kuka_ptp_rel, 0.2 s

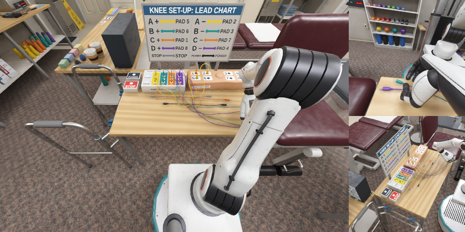R joints 24 22 105 -62 110 154, 371 -306 33, -12 -44 -89, -96 27 0, 3, tips 24 49 155, 26 84 156, 9 62 105, -14 57 94, -30 55 84. Torso joints 329. Base. Head 0 54. Camera 14 156 625, 58 0 -81, 0 -100 0

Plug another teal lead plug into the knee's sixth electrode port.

PTP_REL {A1 1.28, A2 0.45, A3 0.83, A4 0.34, A5 -2.25, A6 0.79}
GRIP(2.7)
